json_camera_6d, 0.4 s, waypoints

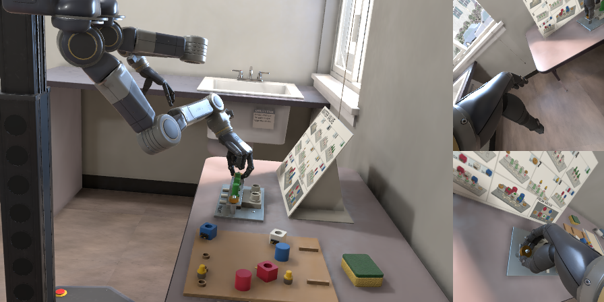R 39 73 1529, -8 96 28, 90 19 -39, 21, tips 15 29 124, 24 65 125, 6 65 124, -10 40 61, -21 40 55. L -276 -190 1830, -8 96 28, -99 -4 -12, 96, tips 15 12 123, 21 -106 124, 4 -106 125, -13 -107 122, -28 -104 102. Base. Camera 556, 8 -96 -28
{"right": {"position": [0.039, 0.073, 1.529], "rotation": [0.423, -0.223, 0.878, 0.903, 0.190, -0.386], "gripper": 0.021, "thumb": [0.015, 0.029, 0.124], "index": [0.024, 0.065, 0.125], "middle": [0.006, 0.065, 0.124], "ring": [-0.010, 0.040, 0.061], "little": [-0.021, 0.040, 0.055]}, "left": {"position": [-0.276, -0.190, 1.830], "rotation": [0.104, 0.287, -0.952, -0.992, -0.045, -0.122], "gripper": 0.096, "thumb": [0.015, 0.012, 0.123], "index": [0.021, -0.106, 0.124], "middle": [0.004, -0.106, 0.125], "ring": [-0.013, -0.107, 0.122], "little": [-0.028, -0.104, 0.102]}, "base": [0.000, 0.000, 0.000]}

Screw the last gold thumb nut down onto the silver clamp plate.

{"right": {"position": [0.039, 0.073, 1.529], "rotation": [0.629, -0.167, 0.760, 0.774, 0.235, -0.589], "gripper": 0.026, "thumb": [0.015, 0.026, 0.124], "index": [0.024, 0.069, 0.125], "middle": [0.006, 0.069, 0.125], "ring": [-0.010, 0.040, 0.063], "little": [-0.021, 0.039, 0.056]}, "left": {"position": [-0.276, -0.190, 1.830], "rotation": [0.104, 0.288, -0.952, -0.992, -0.044, -0.121], "gripper": 0.096, "thumb": [0.015, 0.012, 0.123], "index": [0.021, -0.106, 0.124], "middle": [0.004, -0.106, 0.125], "ring": [-0.013, -0.107, 0.122], "little": [-0.028, -0.104, 0.102]}, "base": [0.000, 0.000, 0.000]}
